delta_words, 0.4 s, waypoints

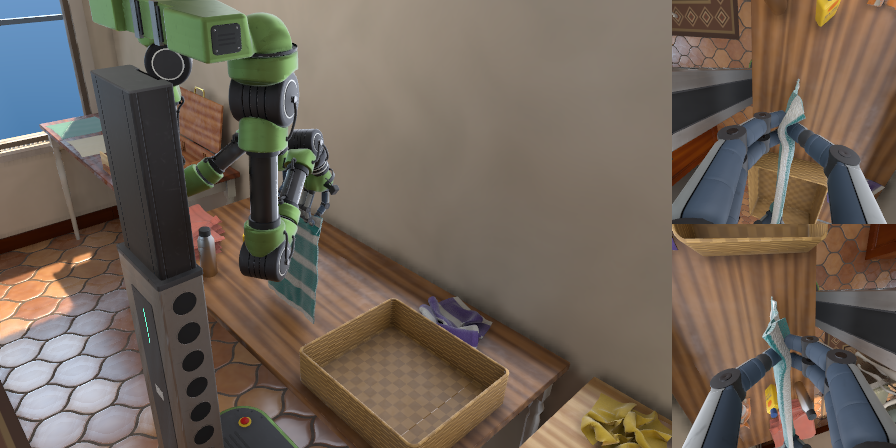R -60 759 1408, -17 97 -15, -74 -23 -64, 0, tips 0 -8 145, 12 9 147, -12 9 147. L -184 760 1553, -17 97 -15, 74 23 63, 0, tips 0 10 146, 12 -5 147, -12 -5 147. Base. Camera 1920, 0 48 88, 100 -1 0

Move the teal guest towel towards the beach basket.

R right 91 down 105 away 76 tipaway 1 tipright 1t500524486i500480490m500480490 L right 89 down 105 away 77 tipaway 1 tipright 1t500474486i500521489m500520489 B500500500
